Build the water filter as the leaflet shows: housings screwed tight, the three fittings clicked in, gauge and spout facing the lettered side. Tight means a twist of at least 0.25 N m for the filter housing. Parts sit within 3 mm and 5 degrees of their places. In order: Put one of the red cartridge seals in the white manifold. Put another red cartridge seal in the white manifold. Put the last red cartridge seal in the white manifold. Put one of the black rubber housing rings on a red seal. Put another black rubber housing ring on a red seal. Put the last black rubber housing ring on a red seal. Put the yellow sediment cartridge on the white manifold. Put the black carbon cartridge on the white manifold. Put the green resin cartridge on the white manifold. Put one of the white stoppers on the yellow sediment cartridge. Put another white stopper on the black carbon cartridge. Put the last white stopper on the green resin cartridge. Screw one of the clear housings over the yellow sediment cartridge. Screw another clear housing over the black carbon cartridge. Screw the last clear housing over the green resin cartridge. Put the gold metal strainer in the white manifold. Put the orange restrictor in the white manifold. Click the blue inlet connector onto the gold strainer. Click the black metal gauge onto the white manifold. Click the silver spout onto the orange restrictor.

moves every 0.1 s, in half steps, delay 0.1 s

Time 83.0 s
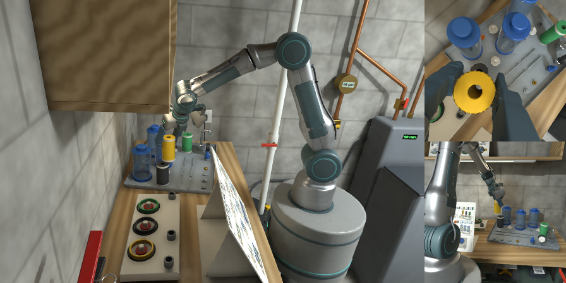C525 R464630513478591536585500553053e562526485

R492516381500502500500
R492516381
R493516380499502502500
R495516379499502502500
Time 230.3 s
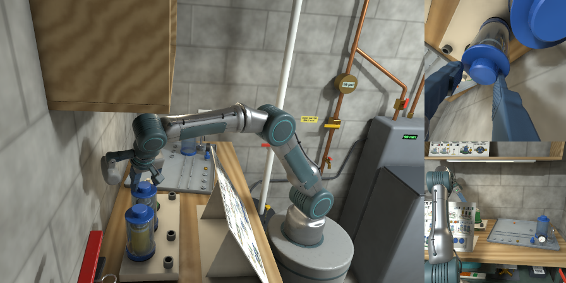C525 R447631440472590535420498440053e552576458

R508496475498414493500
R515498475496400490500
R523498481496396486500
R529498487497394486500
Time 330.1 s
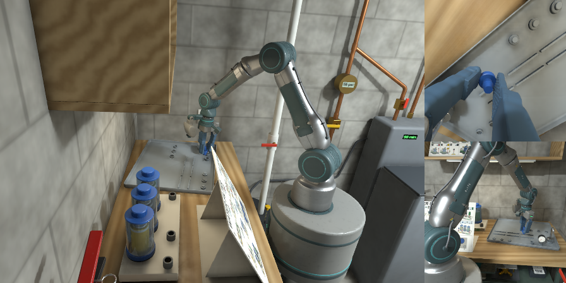C525 R494656554494600494419491443026e560534514

R479444387497492498500
R479446386497492498500
R482452384497492498500
R482460382497492498500
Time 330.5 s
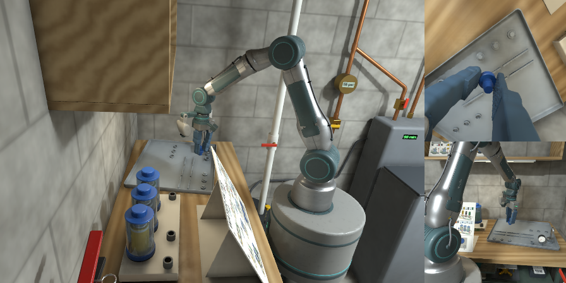C525 R490645529496600493422493438026e564528501

R481466380496494499500
R483470379496494499500
R485474378497494500500
R485480376497494500500
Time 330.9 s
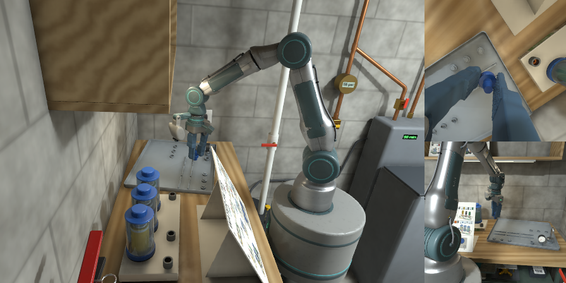C525 R486639503497600492425493434026e567526491

R485486375497494500500
R485488376499494501500
R487492376497496503500
R488494376497496503500
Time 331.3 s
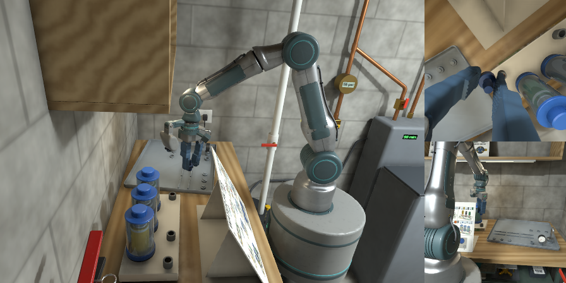C525 R483637477497600492428493431026e567525482

R487500374497496503500
R488504374497496503500
R489508377497496503500
R489512378497494503500
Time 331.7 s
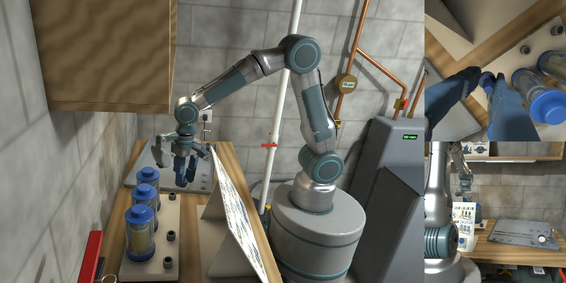C525 R480638450496600492430492429026e563527473

R490520378497494503500
R488528378496496504500
R491538382496496504500
R493546387496496504500
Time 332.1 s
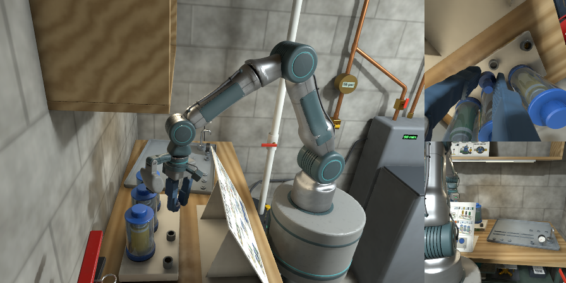C525 R478644423494599492433490427026e556533462

R494552392494496505500
R495552399494496505500
R496542420497498505500
R498530446
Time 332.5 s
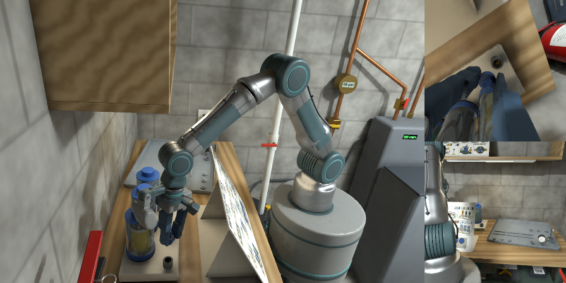C525 R476655402492599490435487425026e550540450

R499514472497500503500
hold
hold
hold
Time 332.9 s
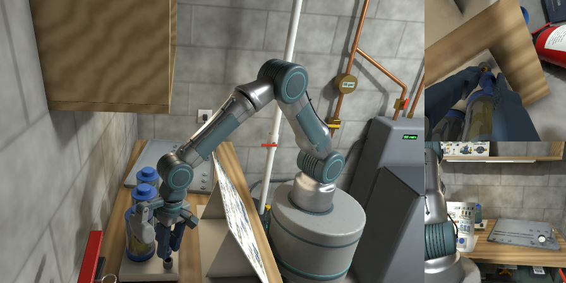C525 R476657399491599489435485425026e549542448

hold
hold
R503496503
R502496506
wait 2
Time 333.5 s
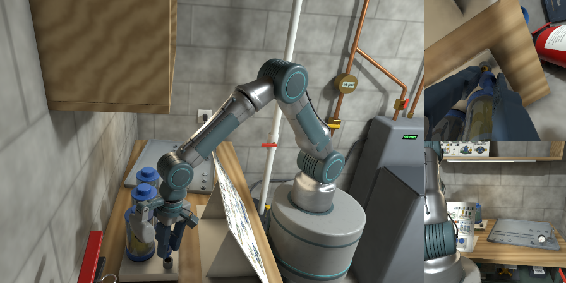C525 R476657399491599489435485425026e549541448

hold
R507508502
R510516502499500498500
R508520501
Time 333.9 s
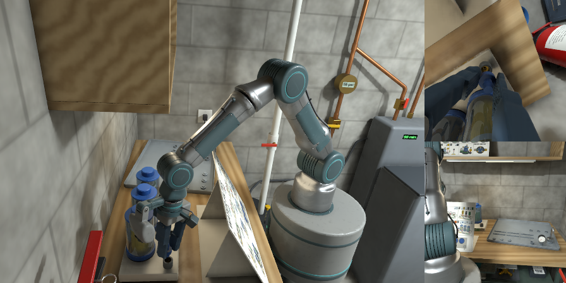C525 R476659399491599489435485425026e549542448

R504520502
R504522502
R504522502
R503522500
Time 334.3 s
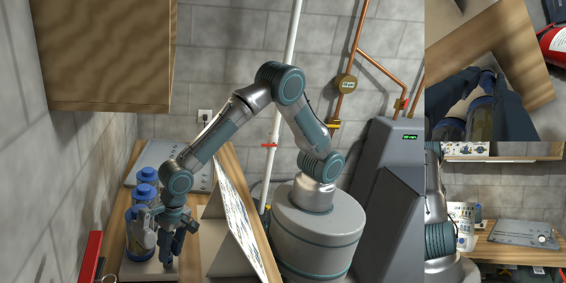C525 R477664399491599488435485426026e547544447

R503520500
R504520502
hold
hold
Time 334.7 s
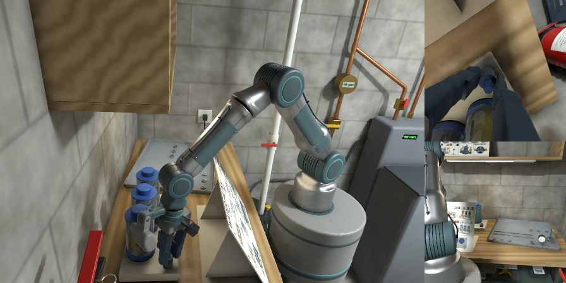C525 R477665399491599488435485426026e546544447

R504506502
R504494502
R504492502
hold
hold
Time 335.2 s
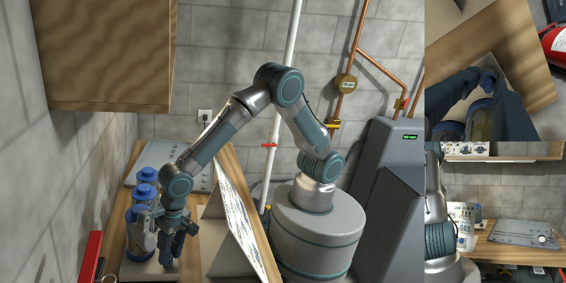C525 R477665399491599488435485426026e547544447

R504492502500498500510
hold
hold
hold
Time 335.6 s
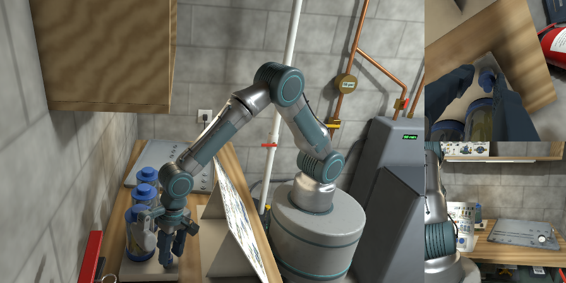C525 R477664399491599488436485425036e547544447

R503494500
R500490497
R499476496
R499460498
